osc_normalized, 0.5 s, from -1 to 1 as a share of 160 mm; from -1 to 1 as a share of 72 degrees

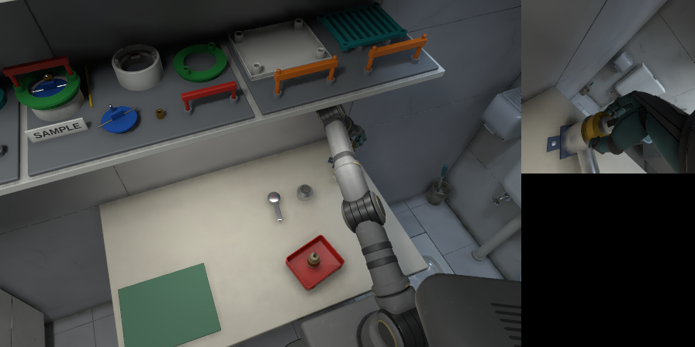R 627 -182 111, 0 0 -100, -2 -100 0, 40, tips 14 11 105, 18 64 105, 3 63 105. Base. Camera -10 374 1053, 54 -21 -81, -34 -94 1

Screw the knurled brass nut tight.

[0.000, -0.004, -0.001, -0.003, -0.002, 0.197, -0.24, -0.001, -0.094, 0.007, 0.005, 0.084, 0.007, -0.001, 0.066, 0.006, 0.000, 0.000, 0.000]
